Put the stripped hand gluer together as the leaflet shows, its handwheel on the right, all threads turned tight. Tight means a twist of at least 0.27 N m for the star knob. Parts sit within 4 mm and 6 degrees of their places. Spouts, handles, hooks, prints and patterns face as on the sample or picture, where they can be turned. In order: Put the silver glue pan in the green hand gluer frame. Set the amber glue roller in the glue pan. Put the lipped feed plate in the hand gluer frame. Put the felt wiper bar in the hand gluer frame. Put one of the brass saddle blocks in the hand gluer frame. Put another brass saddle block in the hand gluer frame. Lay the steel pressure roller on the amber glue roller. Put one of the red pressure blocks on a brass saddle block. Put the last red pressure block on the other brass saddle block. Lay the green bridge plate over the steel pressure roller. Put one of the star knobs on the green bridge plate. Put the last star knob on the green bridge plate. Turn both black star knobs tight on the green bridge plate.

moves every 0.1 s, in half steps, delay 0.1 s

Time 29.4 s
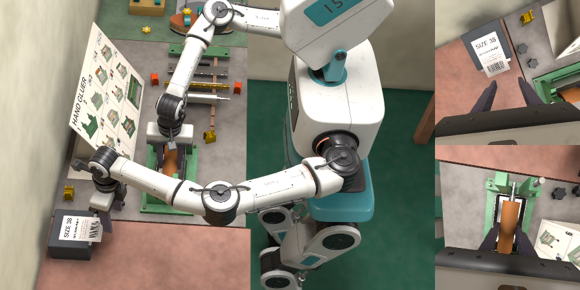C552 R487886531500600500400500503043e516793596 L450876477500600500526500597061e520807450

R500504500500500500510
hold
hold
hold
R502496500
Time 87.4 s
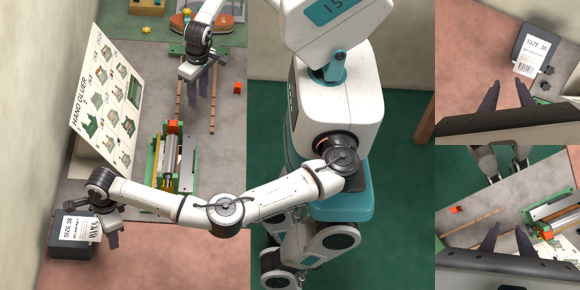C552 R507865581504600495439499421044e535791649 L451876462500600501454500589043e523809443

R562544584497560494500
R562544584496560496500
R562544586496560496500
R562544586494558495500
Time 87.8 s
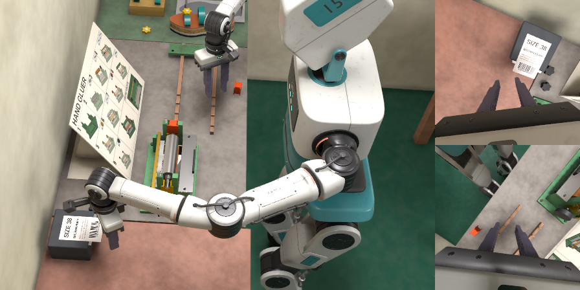C552 R522876600504599490409499458044e557799667 L451876462501600501454500589043e523809443

R562544584494558497500
R562544584494560497500
R553538573496552500500
R537528556498536500500
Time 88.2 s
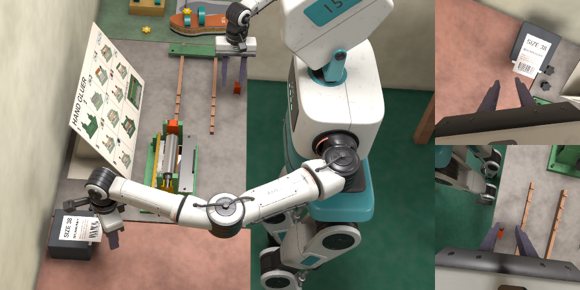C552 R535885619499599483400500502044e590808676 L451876462500600501454500589043e523809443

R521516532500522498500e553516493
R509508513e520512498
Re500502500
hold
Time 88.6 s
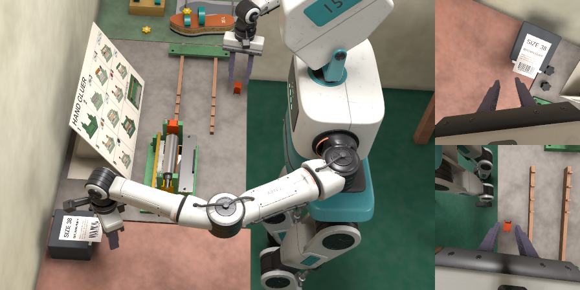C552 R539888624497598483401500516044e605811674 L451876462500600501454500589043e523809443

R498500500500500500500
R500510500
R500530502
R500538502
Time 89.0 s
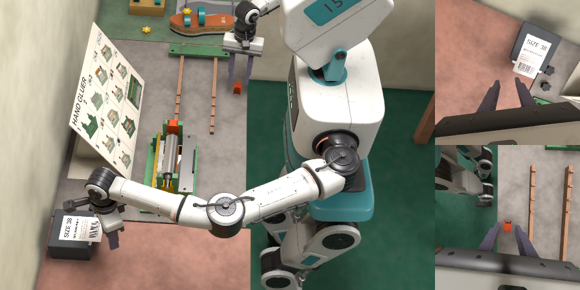C552 R539890624497599483401500516044e604811674 L451876462500600501454500589043e523809443

R500532502
R500520500
hold
hold
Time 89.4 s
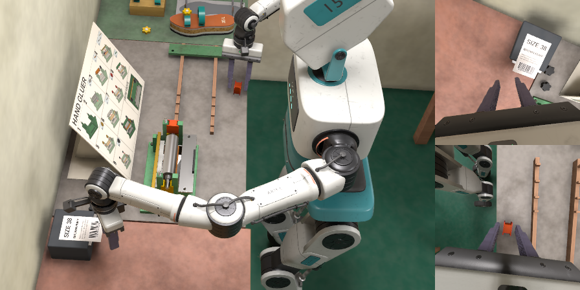C552 R539897625498599483401500516044e602810675 L451876462500600501454500589043e523809443

R500500500500498502460
R500500500500498500460
R500500500500500500460
hold
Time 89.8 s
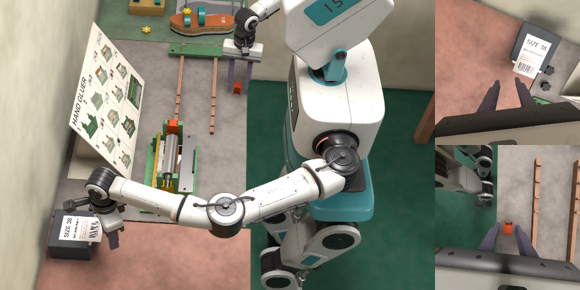C552 R539897625498599483401500515034e602810675 L451876462500600501454500589043e523809443

R500500500500500500477
hold
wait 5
R500482500
R496460496500502500500
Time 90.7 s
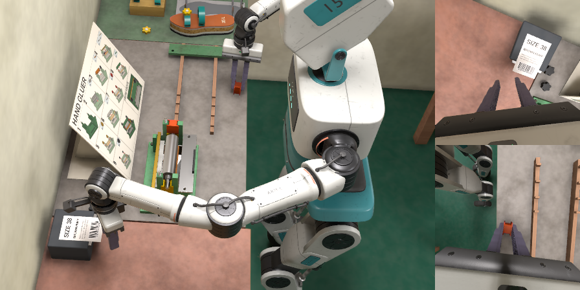C552 R539897625497599483401500515022e602810675 L451876462500600501454500589043e523809443

R484436478500508500500
R468420459500516500500
R450428435500524500500
R440448418500532498500
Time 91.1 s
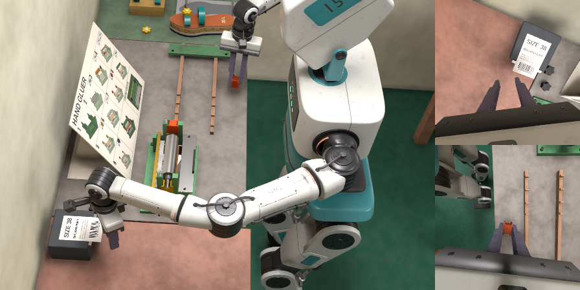C552 R536883620496599483402499522022e599809675 L451876462500600501454500589043e523809443

R434456409498534500500
R435456407498536502500
R437456408498536502500
R439456408498536500500e383452445
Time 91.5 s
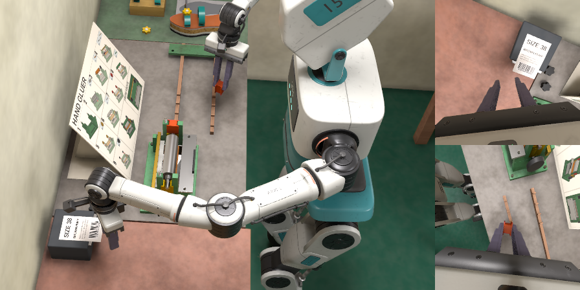C552 R521872601492599485411500545022e570802672 L451876462500600501454500589043e523809443

R443456406498536500500e392446431
R445456404500536502500
R449456401500534502500
R453456399498534502500
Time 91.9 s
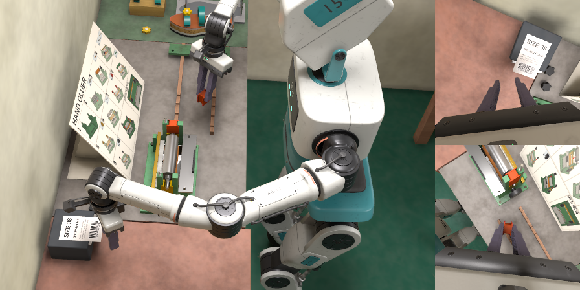C552 R508862580489599488427500568022e544791657 L451876462500600501454500589043e523809443

R456462397498536502500
R458468395500536502500
R462478392500536502500e449468387
R465486388498538502500e459474382
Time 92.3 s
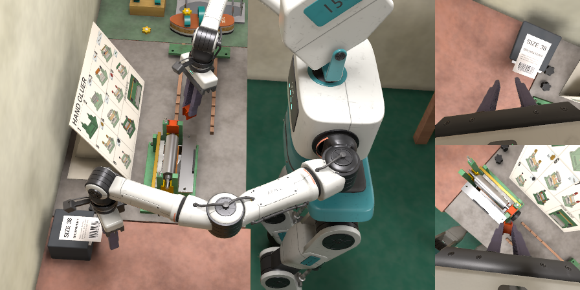C552 R498854557486599492448500585022e528783635 L451876462500600501454500589043e523809443

R469490386498538502500e467484378
R471492387498536502500e478490375
R473494387498536502500
R477494387500536502500
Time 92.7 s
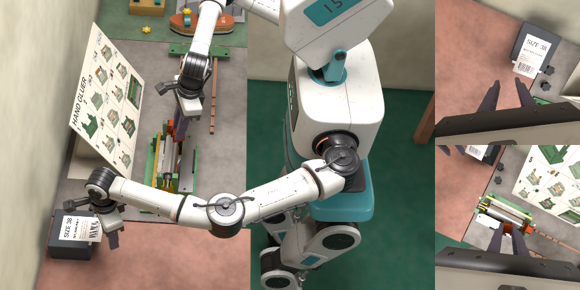C552 R491851531484599496475500597022e520778607 L451876462500600501454500589043e523809443

R480494396500534502500
R483500410498528502500
R489516449498516502500
R493528487
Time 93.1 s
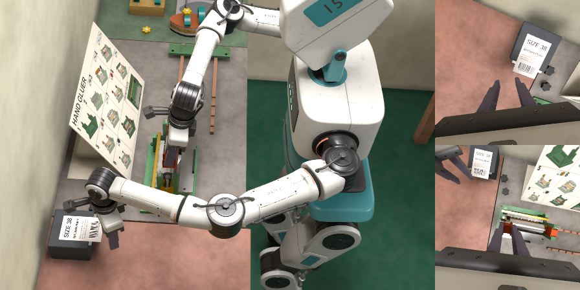C552 R486850508483599500500500600022e521780579 L451876462500600501454500589043e523809443

R496526504
R498518504500500500500
hold
R500502500
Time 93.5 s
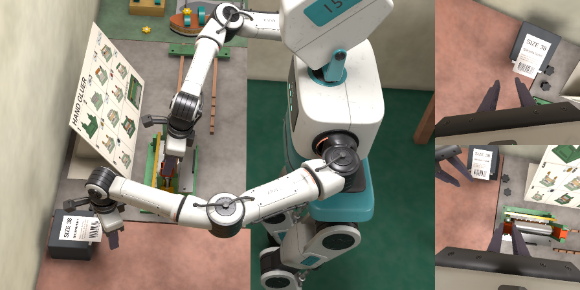C552 R486855507482598500503500600022e521783577 L451876462500600501454500589043e523809443

hold
hold
R500504500
R502508500
R502512500
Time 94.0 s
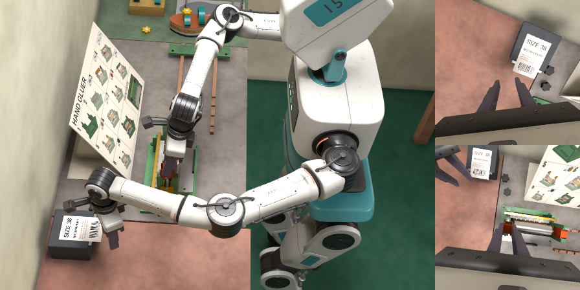C552 R486856507482598501503500600022e521784577 L451876462500600501454500589043e523809443

R500512500
R500508500
hold
hold
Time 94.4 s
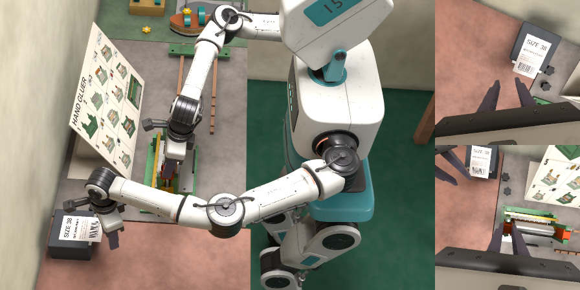C552 R486858507482598501503500600022e520784577 L451876462500600501454500589043e523809443

hold
R500512500
R500524500
R500530500
R500528500
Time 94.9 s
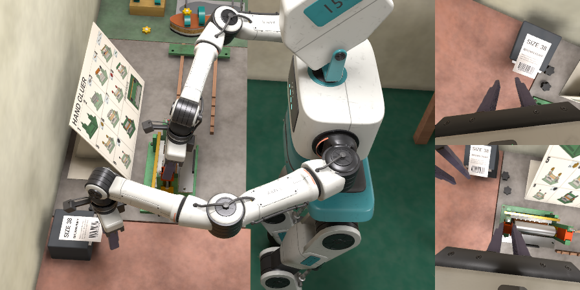C552 R486861507483598501503500600022e520786577 L451876462500600501454500589043e523809443

R500524500
R500518500
R500510500
hold
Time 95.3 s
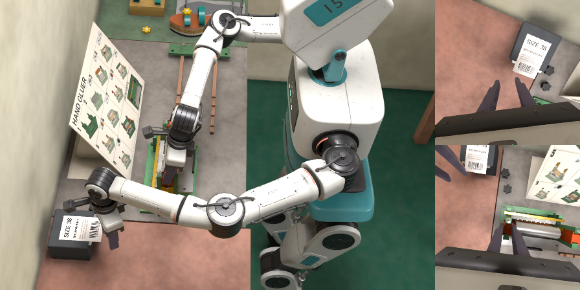C552 R486866507482598501503500600022e519788577 L451876462500600501454500589043e523809443

hold
R500502500500500498511
hold
hold
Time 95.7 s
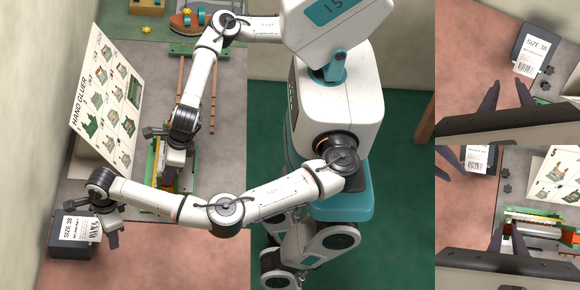C552 R486866507483599500503500600022e519788577 L451876462500600501454500589043e523809443

hold
R500502500
hold
R500496500
R500474500
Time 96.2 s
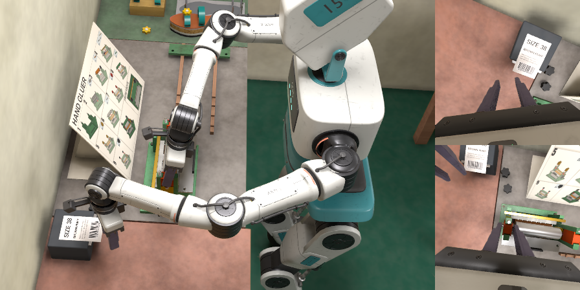C552 R486867507483599501503500600033e519788577 L451876462500600501454500589043e523809443

R501450508500500500535
R504440541
R509444575500500498500
R510470601500500496500
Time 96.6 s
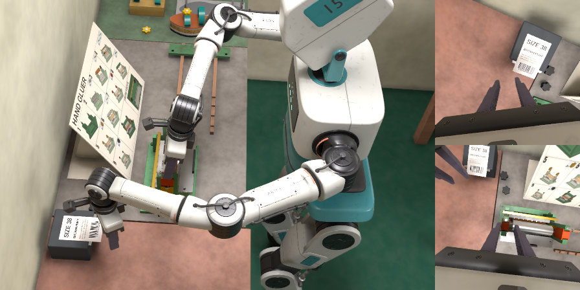C552 R486856513483599500503500600059e519781587 L451876462500600501454499589043e523809443

R513498616500500496500
R514510624501500494500
R514512626
R516514624501500494500e524500611
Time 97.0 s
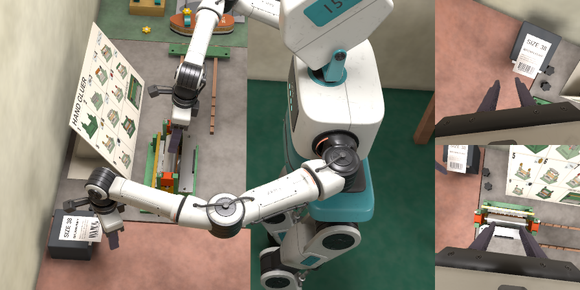C552 R489854535485599500502500600068e520779607 L451876462500600501454500589043e523809443

R516514624
R514516624503500494500
R514520622503500494500
R515530620
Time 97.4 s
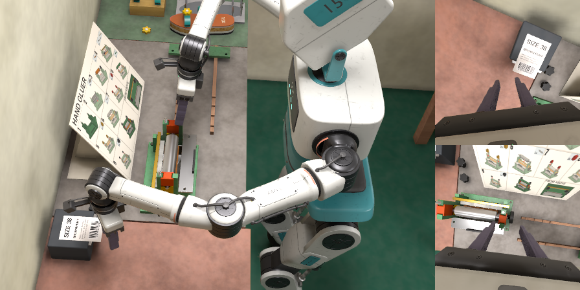C552 R492857562488599500502501600068e527781632 L451876462500600501454500589043e523809443

R515536618500502496500
R513538616501502494500e563526580
R513538616503500494500
R513538616502500496500
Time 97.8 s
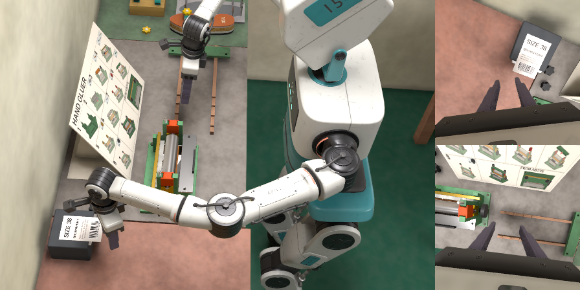C552 R496866592492600499503501600068e544789657 L451876462500600501454500589043e523809443

R513540616502500496500
R515540618500500496500
R513538618500500496500
R513538616502500496500
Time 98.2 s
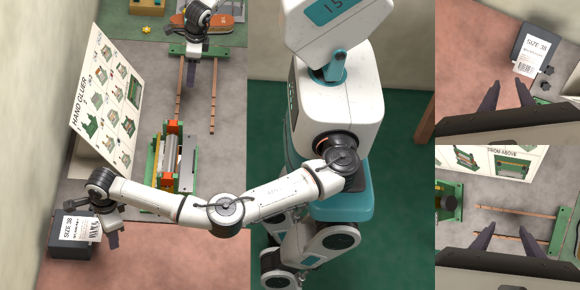C552 R499873615494600499503501600068e557796667 L451876462500600501454500589043e523809443

R513538616502500496500
R513538616500500496500
R513538616500500496500
R513540616502500496500
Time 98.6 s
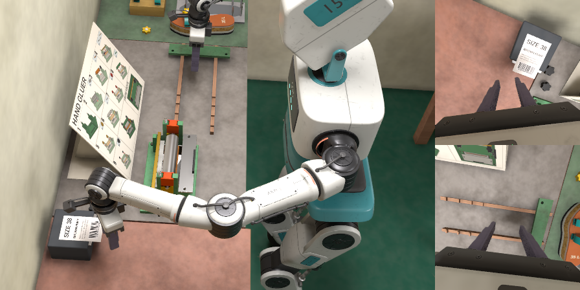C552 R502882641497600499503501600068e571803673 L451876462500600501454500589043e523809443

R512538610
R510528585502500498500
R507518557
R501508528
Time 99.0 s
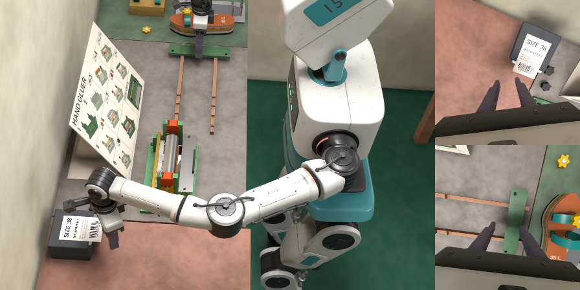C552 R505890664500600500503500600068e578806674 L451876462500600501454500589043e523809443

hold
hold
hold
hold
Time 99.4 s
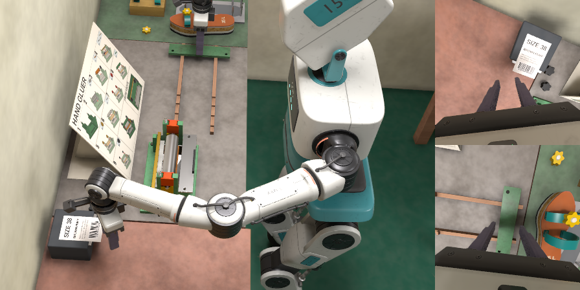C552 R506891668500600500503500600068e578806674 L451876462500600501454500589043e523809443

R500518500
R500534500e488496497
R500534500
R500526498
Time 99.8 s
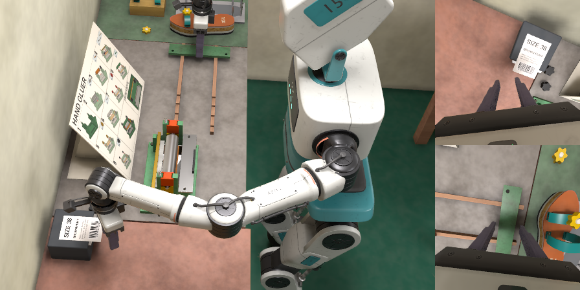C552 R506895668500600500503500600068e577806674 L451876462500600501454500589043e523808443

R500514498
hold
hold
R500500500500500500460
R500500500500500500460
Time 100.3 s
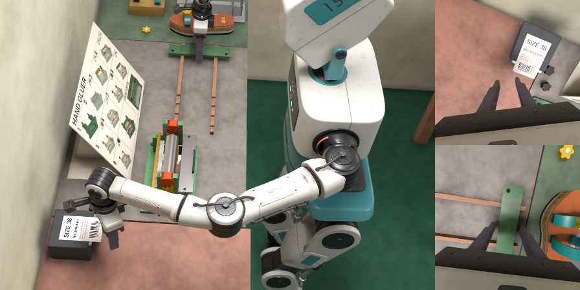C552 R506899668500600500503500600068e576806674 L451876462500600501454500589043e523808443

R500500500500500500460
hold
R500500500500500500460
R500500500500500500490
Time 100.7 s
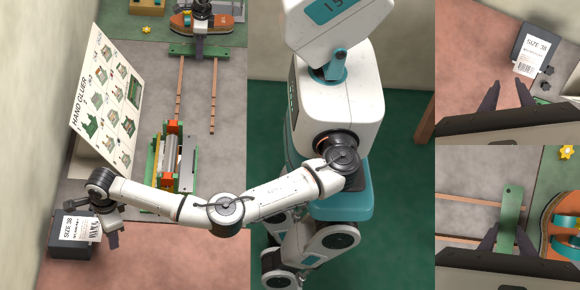C552 R505899668500600500503500600047e576806674 L451876462500600501454500589043e523808443

R500500500500500500490
R500500500500500500490
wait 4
R500480500
R500458496500502500500
R495432469500510500500
R490418439500520500500
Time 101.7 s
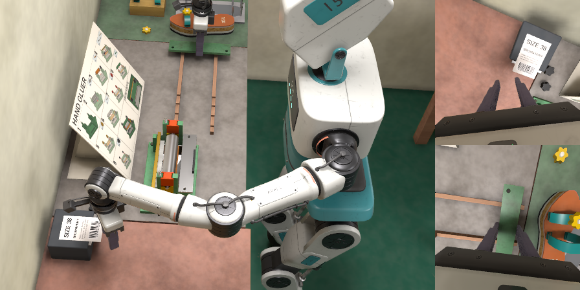C552 R506893667500600500504500600047e577806674 L451876462500600501454500589043e523808443

R485430408500530500500
R483450388498536500500e457478488 Le500500498
R481460382498538500500e443474483
R481462382500538500500e440468478
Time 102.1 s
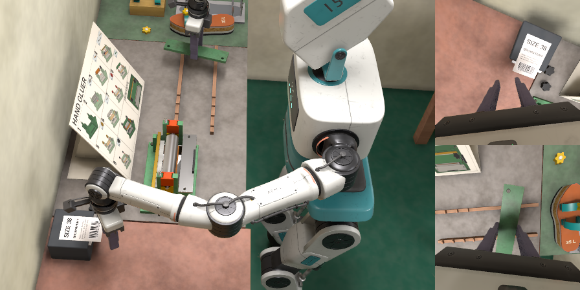C552 R501878642500600500532500595047e570801672 L451876462500600501454500589043e523808443

R483464380500538500500
R483462380498540500500
R483462380498540500500
R483462380500540500500
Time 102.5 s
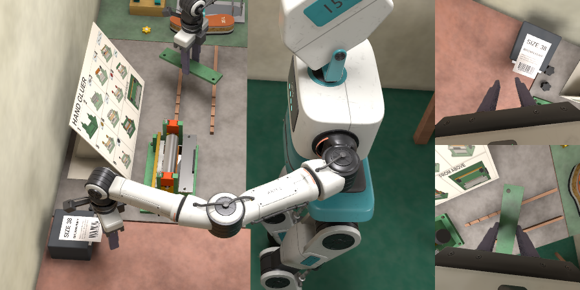C552 R498871619500600500556499583047e558795667 L451876462500600501454500589043e523808443

R483462380500540500500e426462439
R481462382498540502500e430460431
R481462382498538502500e435464425
R481462382498538500500e438466416 L500500500
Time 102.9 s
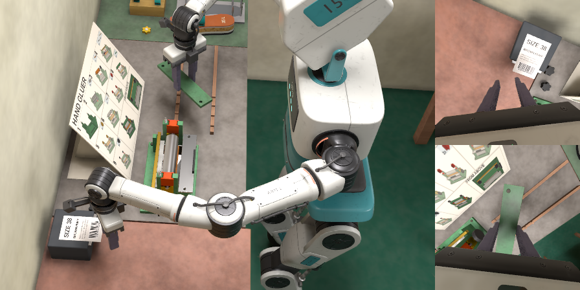C552 R494863592500600501578499562047e541787653 L451876462500600501454500589043e523808443

R481462382500540500500
R481464382500540502500
R483474380498540502500
R484486378498540502500
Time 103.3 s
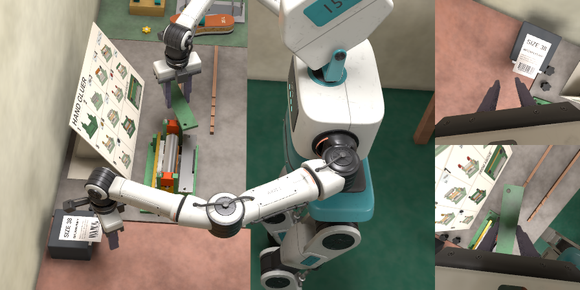C552 R489856565500600501593499536047e528780633 L450876462500600501454500589043e523808443

R482496376500540500500
R481500380500538500500
R484500398498532502500
R489502423498526502500
